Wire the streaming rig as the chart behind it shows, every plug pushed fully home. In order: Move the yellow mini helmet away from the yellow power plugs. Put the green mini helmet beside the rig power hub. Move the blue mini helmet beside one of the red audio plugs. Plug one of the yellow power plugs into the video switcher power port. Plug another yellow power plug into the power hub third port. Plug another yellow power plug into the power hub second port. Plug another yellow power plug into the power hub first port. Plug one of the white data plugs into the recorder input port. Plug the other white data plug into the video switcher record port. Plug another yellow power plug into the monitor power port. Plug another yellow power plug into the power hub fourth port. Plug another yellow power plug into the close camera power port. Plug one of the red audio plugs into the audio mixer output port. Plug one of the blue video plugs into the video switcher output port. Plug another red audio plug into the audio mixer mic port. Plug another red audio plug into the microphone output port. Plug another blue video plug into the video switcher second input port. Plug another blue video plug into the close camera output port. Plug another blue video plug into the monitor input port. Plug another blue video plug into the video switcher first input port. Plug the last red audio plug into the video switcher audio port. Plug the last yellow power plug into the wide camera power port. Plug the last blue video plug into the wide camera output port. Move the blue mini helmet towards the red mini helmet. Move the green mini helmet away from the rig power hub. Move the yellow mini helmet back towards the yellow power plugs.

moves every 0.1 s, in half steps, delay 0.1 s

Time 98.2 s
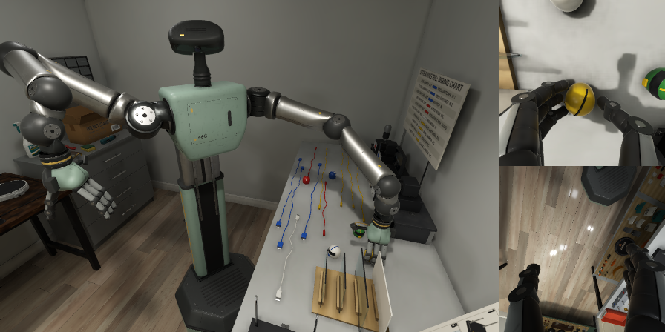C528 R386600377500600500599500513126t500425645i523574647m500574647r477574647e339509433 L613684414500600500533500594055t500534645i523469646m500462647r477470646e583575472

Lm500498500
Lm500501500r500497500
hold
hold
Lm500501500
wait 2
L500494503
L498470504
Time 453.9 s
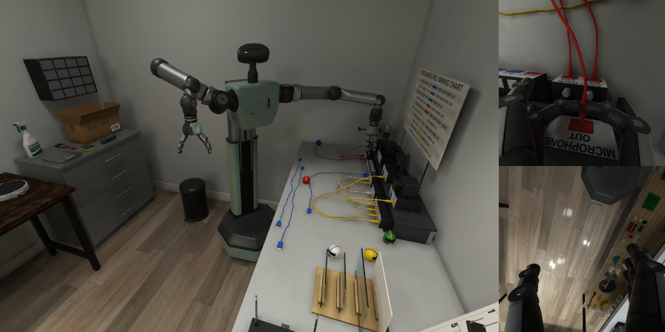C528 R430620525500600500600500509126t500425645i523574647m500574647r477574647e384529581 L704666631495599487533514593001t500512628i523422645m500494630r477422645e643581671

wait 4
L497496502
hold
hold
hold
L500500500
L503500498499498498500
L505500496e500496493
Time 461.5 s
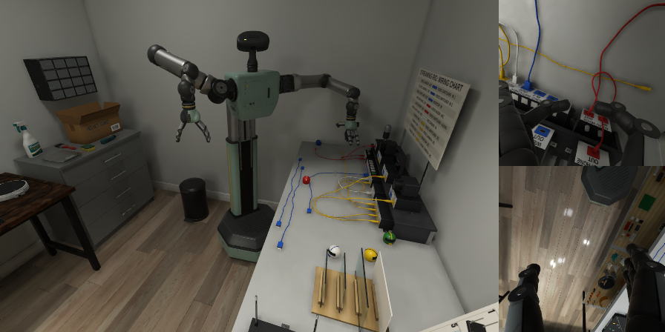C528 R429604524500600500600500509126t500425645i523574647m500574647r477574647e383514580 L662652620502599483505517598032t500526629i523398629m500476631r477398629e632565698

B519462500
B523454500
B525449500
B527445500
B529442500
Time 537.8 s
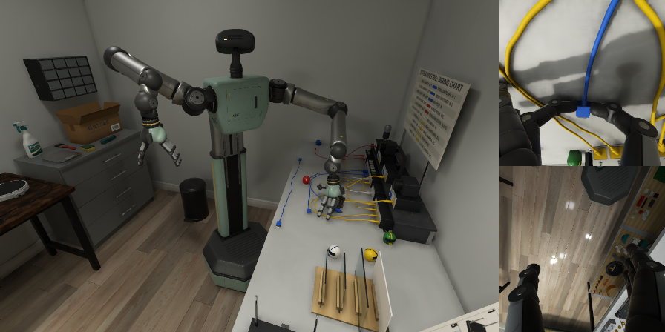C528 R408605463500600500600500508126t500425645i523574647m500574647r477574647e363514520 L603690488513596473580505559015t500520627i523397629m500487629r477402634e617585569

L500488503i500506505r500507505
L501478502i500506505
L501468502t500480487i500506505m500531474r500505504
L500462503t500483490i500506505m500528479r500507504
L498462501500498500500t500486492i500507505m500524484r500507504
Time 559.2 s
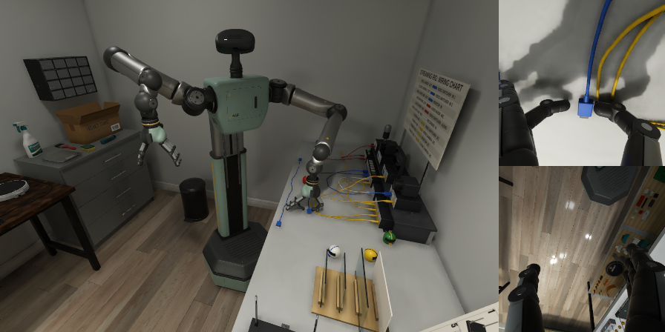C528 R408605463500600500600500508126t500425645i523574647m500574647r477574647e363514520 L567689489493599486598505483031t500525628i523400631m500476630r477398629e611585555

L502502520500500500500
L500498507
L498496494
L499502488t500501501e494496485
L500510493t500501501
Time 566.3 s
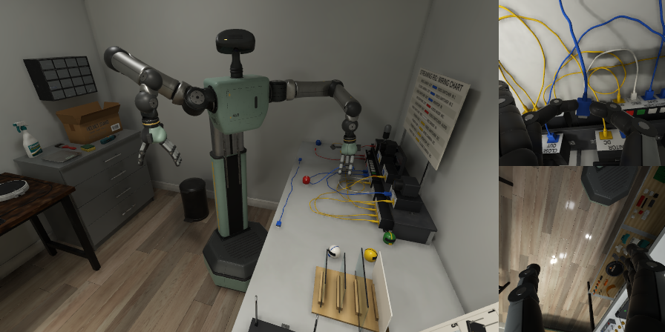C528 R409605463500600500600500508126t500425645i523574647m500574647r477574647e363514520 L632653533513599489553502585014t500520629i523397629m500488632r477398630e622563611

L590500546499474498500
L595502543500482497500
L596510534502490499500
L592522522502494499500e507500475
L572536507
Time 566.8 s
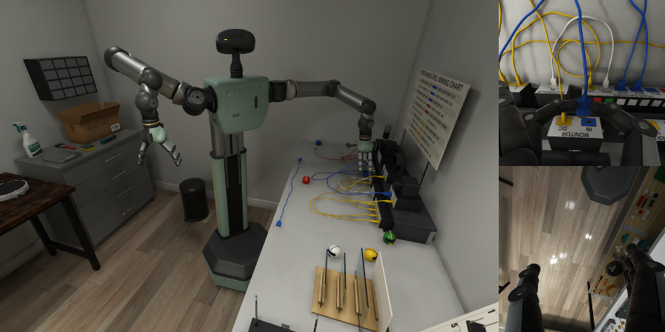C528 R409605463500600500600500508126t500425645i523574647m500574647r477574647e363514520 L658655543515599492536502593014t500520629i523397629m500488632r477398630e621564616

L549546497
L531544495
L521528495
L509512499
L500502500
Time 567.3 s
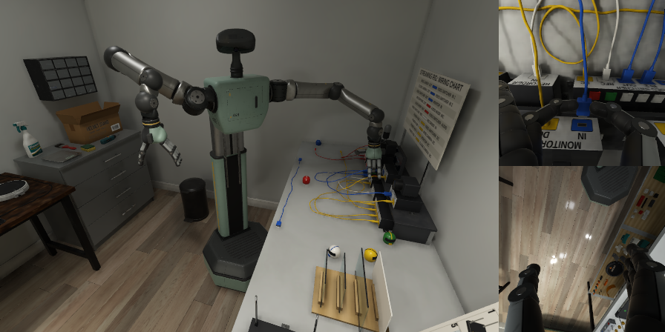C528 R409605463500600500600500508126t500425645i523574647m500574647r477574647e363514520 L670665542515599493535501594014t500520629i523397629m500488632r477398630e623566607

hold
hold
hold
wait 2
L496498501
hold
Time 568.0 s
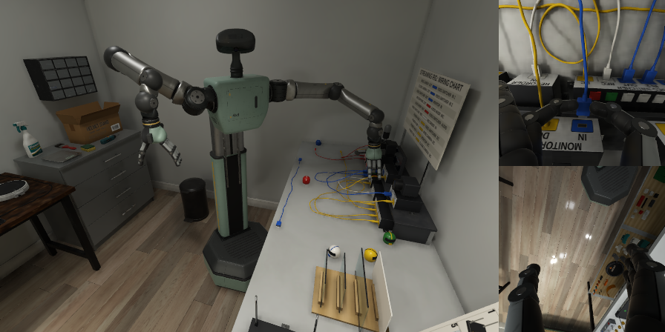C528 R409605463500600500600500508126t500425645i523574647m500574647r477574647e363514520 L670665542515599493535501594014t500520629i523397629m500488632r477398630e623567607

hold
hold
L507498500501500502500
L516498498
L519498496
L518498497500498500500
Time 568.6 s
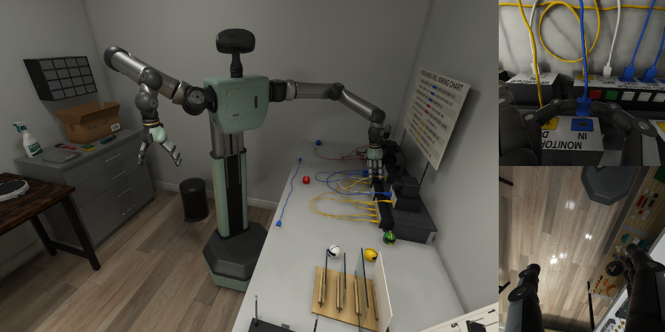C528 R409605463500600500600500508126t500425645i523574647m500574647r477574647e363514520 L671665542514599493535501594014t500520629i523397629m500488632r477398630e623567605

L513496498
L510496497
L506498498
L504498499
L504498499
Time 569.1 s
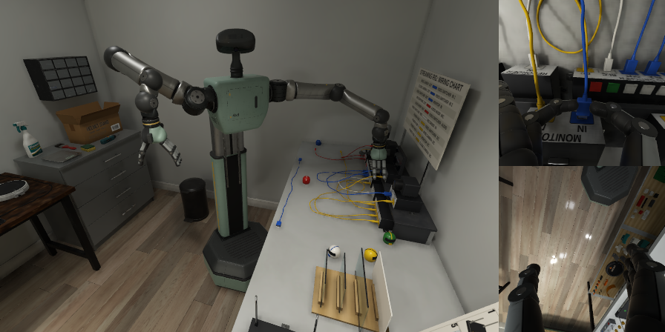C528 R409605463500600500600500508126t500425645i523574647m500574647r477574647e363514520 L675665541514599493534501594014t500520629i523397629m500488632r477398630e623567601

L506498498
L508496497
L510498497
L513498498
L515498497
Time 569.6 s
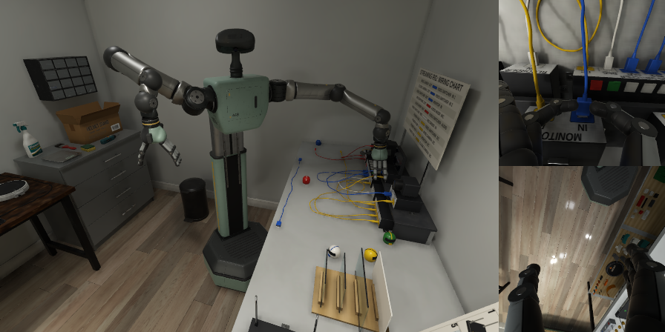C528 R408605463500600500600500508126t500425645i523574647m500574647r477574647e363514520 L676666540514599494535501594014t500520629i523397629m500488632r477398630e623568599

L519498496
L521498495r500497497
L523498494r500495495
L524498492
L523498494
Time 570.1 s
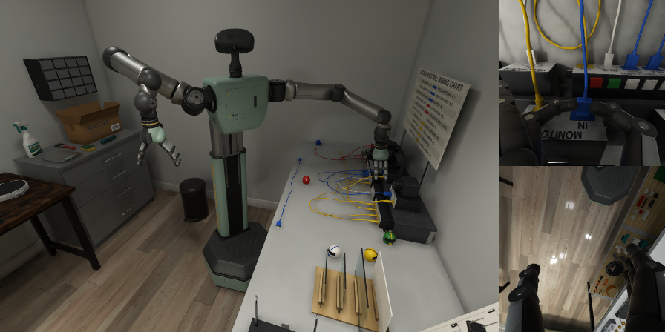C528 R408605463500600500600500508126t500425645i523574647m500574647r477574647e363514520 L678666540514599494537501593014t500520629i523397629m500488632r477398629e623568597

hold
L516498496
L512496496
hold
L512498496
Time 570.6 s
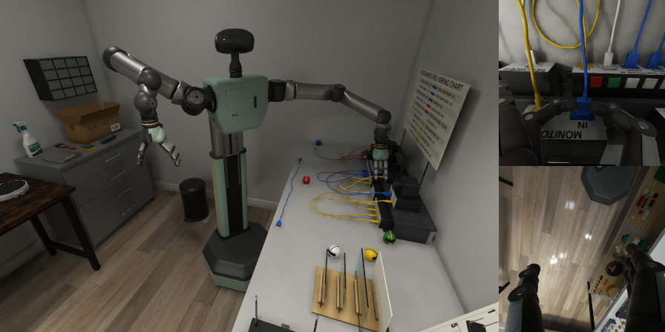C528 R408605463500600500600500508126t500425645i523574647m500574647r477574647e363514520 L678666540515599494537500593014t500519629i523397629m500487632r477397629e623568598

hold
hold
L506496498500496500500t500482489m500529477r500497497
L500496500500500500500t500494497m500512494r500499500
L499496498t500501500m500501500
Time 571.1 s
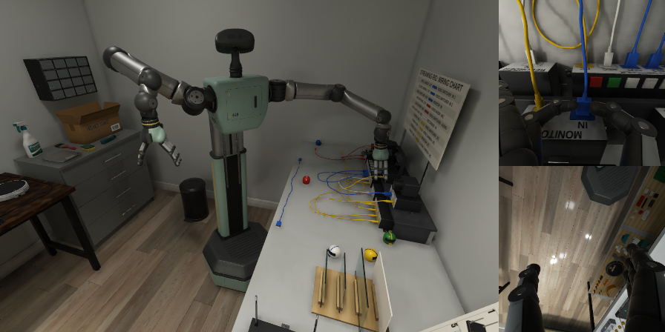C528 R408605463500600500600500508126t500425645i523574647m500574647r477574647e363514520 L678666540515599494537500593014t500520629i523397629m500488632r477397629e623568598

Lm500499500
L500496500t500501500r500500501
L498496501t500501500m500499500
L492500503496496501500t500503500m500497500r500501501
L484504504494496502500t500506500i500501500m500492499r500501500
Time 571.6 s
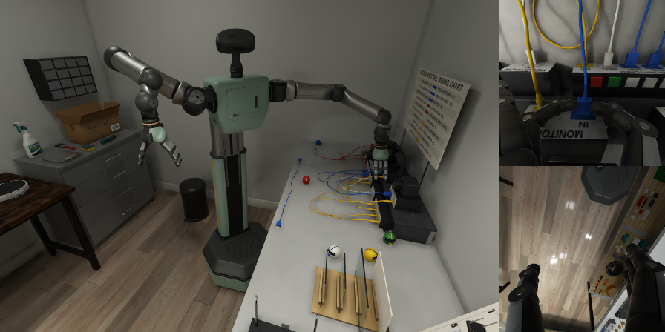C528 R409605463500600500600500508126t500425645i523574647m500574647r477574647e363514520 L677665540515599494538500593018t500521629i523397629m500486633r477397629e623568599

L479508508495496504500t500506500r500499499
L479506508495496504500t500502500m500496498
L486506505t500499500i500497497m500499499
L494506502t500497500i500497498
Lt500497501
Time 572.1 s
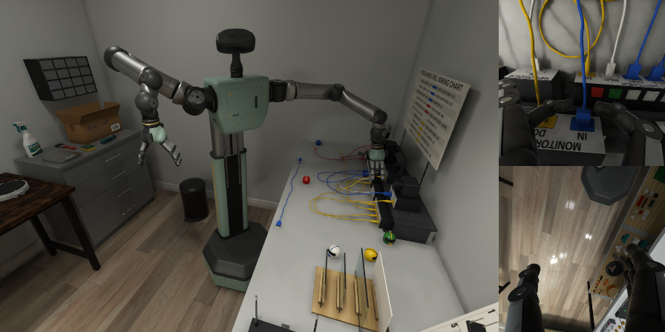C528 R409605463500600500600500508126t500425645i523574647m500574647r477574647e363514520 L673667541513599490535505594029t500526628i523401633m500479631r477399631e623568604

Li500496496
Li500498498
L500496503499500498500t500499500
hold
L498498501
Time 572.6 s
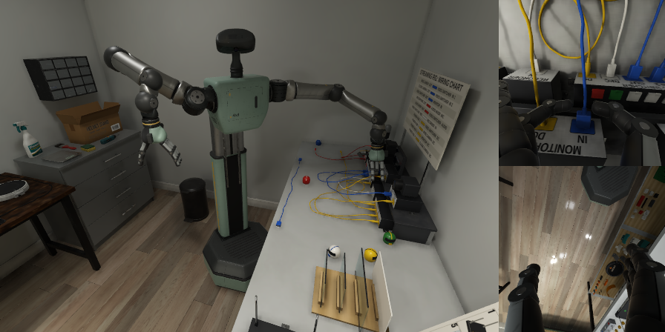C528 R409605463500600500600500508126t500425645i523574647m500574647r477574647e363514520 L673668541513599490535505594026t500523629i523398629m500479631r477399631e623568604

Lt500498500m500502500
Lt500495500m500505500
Lm500505500
Lt500496500m500505500
Lt500497500m500505500
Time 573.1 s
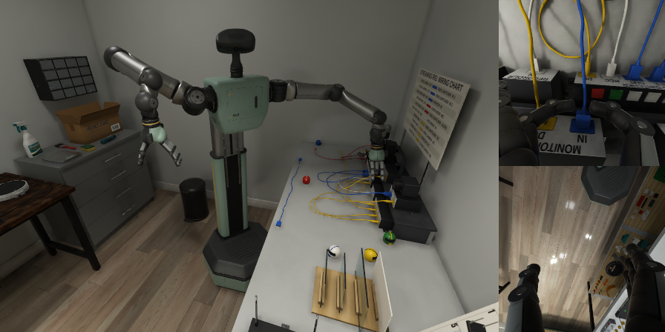C528 R409605463500600500600500508126t500425645i523574647m500574647r477574647e363514520 L673668541513599490535505594018t500519629i523397629m500484631r477399631e623568604

Lt500497500m500505500
Lt500496500m500505500
Lt500496500m500505500
Lt500496500m500505500
Lt500495499m500505500
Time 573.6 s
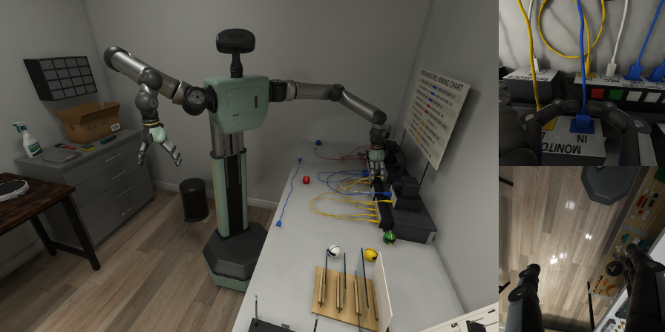C528 R409605463500600500600500508126t500425645i523574647m500574647r477574647e363514520 L673668541513599490535505594007t500515630i523397629m500491631r477399631e623568604

Lt500495499m500505500
Lt500498498m500504498r500499499
Lt500493495i500505504m500512492r500501501
Lt500488492i500506505m500519487r500504504
Lt500487491i500506505m500520485r500507506
Li500506505m500519487r500508506
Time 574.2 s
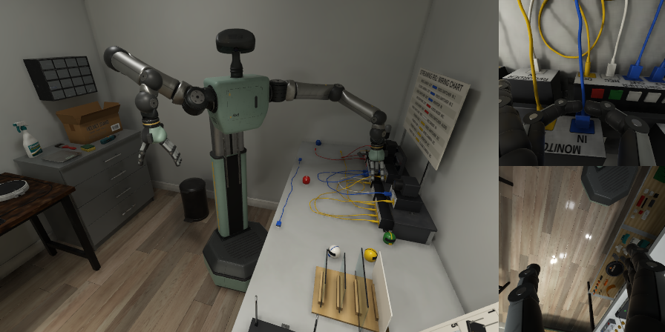C528 R409605463500600500600500508126t500425645i523574647m500574647r477574647e363514520 L673668541513599490535505594000t500512629i523401632m500494630r477400632e623568604

Li500506505
L503498500t500491495i500507505m500514491r500506504
L507498500t500495497i500507504m500509495r500507504
L510498497t500494497i500506504m500510495r500507504
L516498496t500492496i500507504m500512493r500506504
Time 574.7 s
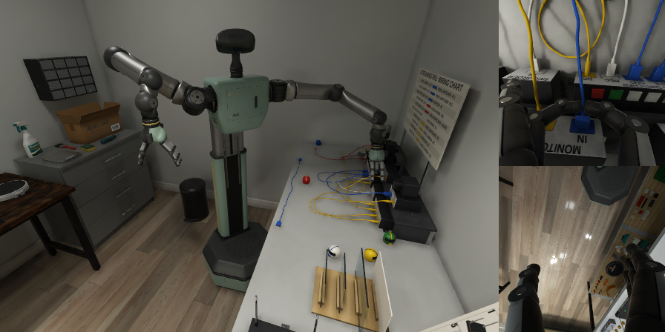C528 R409605463500600500600500508126t500425645i523574647m500574647r477574647e363514520 L673668541513599490535505594000t500512629i523410639m500494630r477411639e623568604

L521498495t500491495i500507504m500514491r500506503
L523498491t500490494i500504502m500516490
L523498491t500489493i500503502m500518488r500502501
Lt500488493i500503501m500519487r500502501
L517498493r500503501
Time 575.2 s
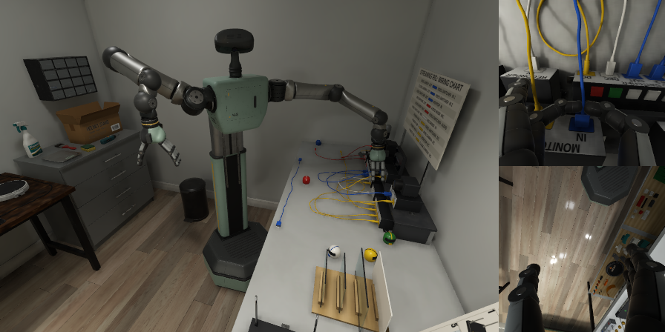C528 R408605463500600500600500508126t500425645i523574647m500574647r477574647e363514520 L674668541513599491535504594000t500512628i523417643m500494630r477419644e623569602

L513498493i500501500r500502501
L513498493i500502501r500502501
hold
hold
L506496495i500501500r500501500
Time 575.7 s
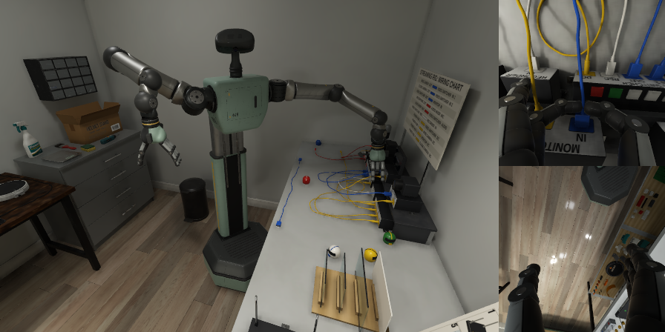C528 R408605463500600500600500508126t500425645i523574647m500574647r477574647e363514520 L674668541513599490535505594000t500512628i523421645m500494630r477421645e623569602

L500496497t500494496i500494497m500511492r500497498
L502496499500500500500t500505500i500486492m500495498r500486492
Lt500513502i500482489m500483501r500482489
L499496498t500514502i500484489m500481501r500483489
L494490502t500514502i500487490r500487490
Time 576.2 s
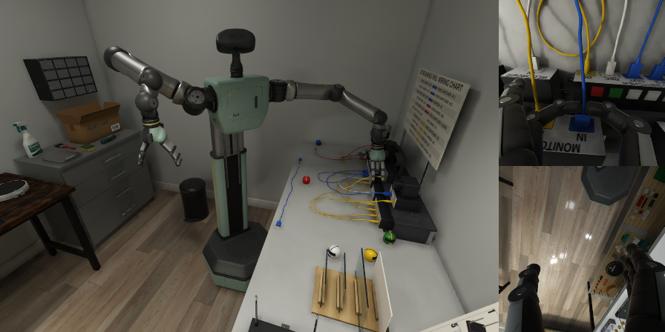C528 R409605463500600500600500508126t500425645i523574647m500574647r477574647e363514520 L674668541513599490535505594008t500515628i523411639m500490629r477410639e623568603

L488470504t500510500m500493500
L479448508t500503499i500495496m500499500
L453440517t500499499
L429446529500498500500
L418458544498496501500
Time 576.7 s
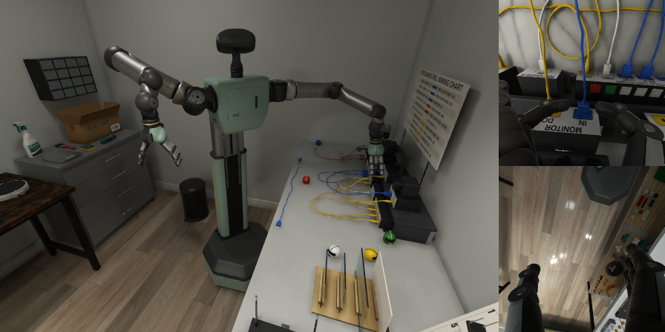C528 R409605463500600500600500508126t500425645i523574647m500574647r477574647e363514520 L669658543514599490535505594034t500527629i523397629m500476630r477398629e622565611

L416470558497494500500
L417484570496488501500
L422494576491480501500e452502598
Re502506499 L427498580487470502500e443508605
L430498580484464504500e428510606
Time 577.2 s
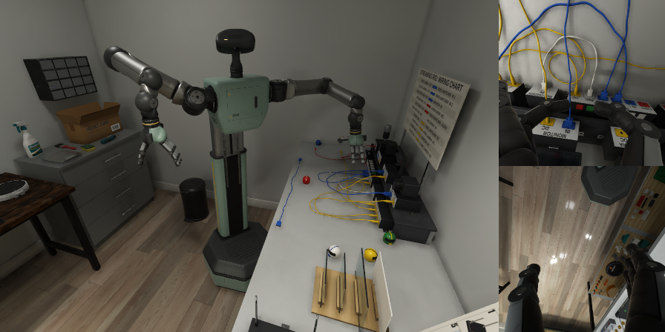C528 R409605463500600500600500508126t500425645i523574647m500574647r477574647e363514520 L647651559516598487525509596032t500526629i523397629m500476630r477398629e613563636

L431498579483462507500e422506598
L430500580487460509500e420504584
L430500580493458510500e421504574
L431498579498460511500
L435498581504460512500e438476547
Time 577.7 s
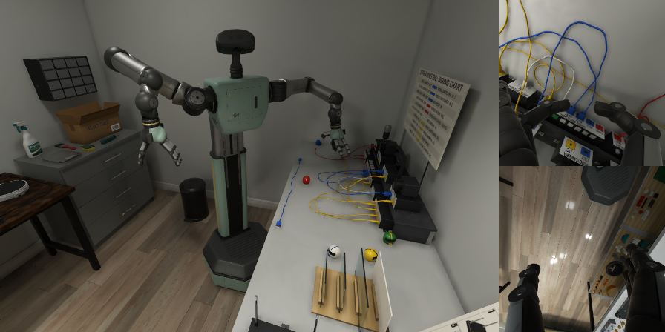C528 R409605463500600500600500508126t500425645i523574647m500574647r477574647e363515520 L628651581516597481487522597032t500526629i523397629m500476630r477398629e591565662

L444496583510460510500e447462533
L458496589515460507500e461442521
L472496594518460504500e471428508
L476498596517460503500
L474502598512460503500
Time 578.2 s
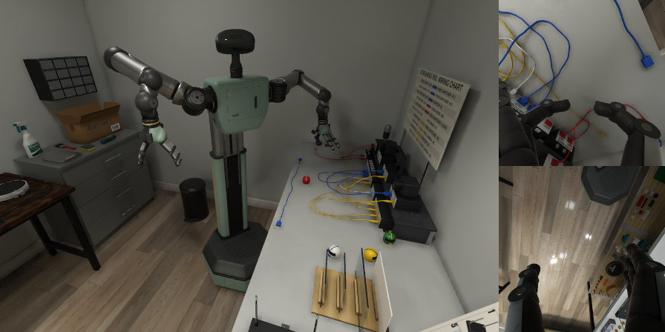C528 R409605463500600500600500508126t500425645i523574647m500574647r477574647e363514520 L615651605513599496450511586032t500526629i523397629m500476630r477398629e577553671

L470516595507458503500
L460532585502460503500e438496523
L442546559502460503500e452510519
L428556527503460500500e472514513
L424564503502460499500e506496498
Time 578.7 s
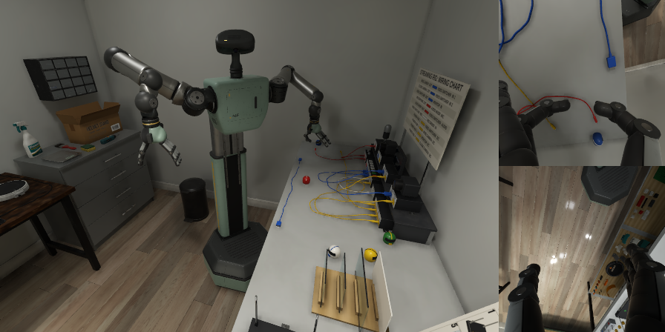C528 R408605464500600500600500508126t500425645i523574647m500574647r477574647e363514520 L605657628509599506420504561032t500526629i523397629m500476630r477398629e562549677

L429566490500462497500e538486485
L446568490500472497500e547502483
L466568497500484497500e546516484
L482558506499494498500e533518488
L489546508e518520494
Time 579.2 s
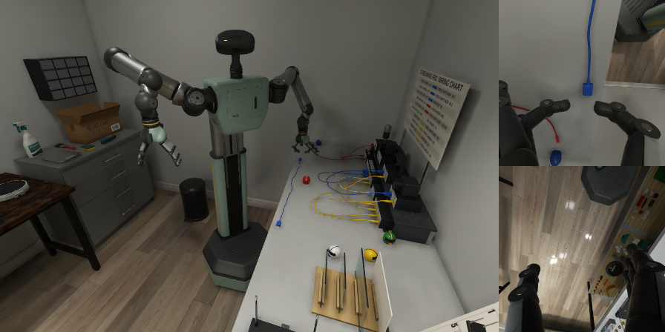C528 R409605463500600500600500508126t500425645i523574647m500574647r477574647e363515520 L588676627509599510406505534032t500526629i523397629m500476630r477398629e570550674

L496526505e510512497
Le504502499
hold
hold
hold
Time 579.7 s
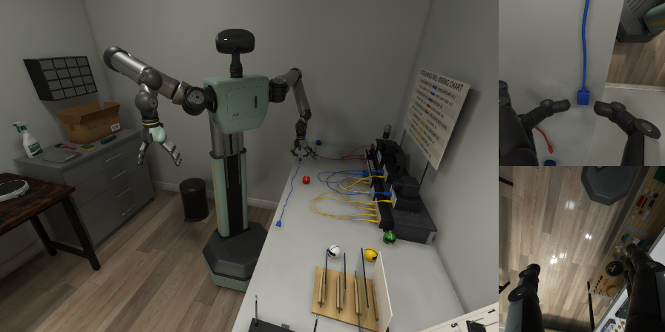C528 R409605463500600500600500508126t500425645i523574647m500574647r477574647e363514520 L587682629509599509406505534032t500526629i523397629m500476630r477398629e574553673

hold
L500500500
hold
L502500499
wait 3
L498512501500496500500
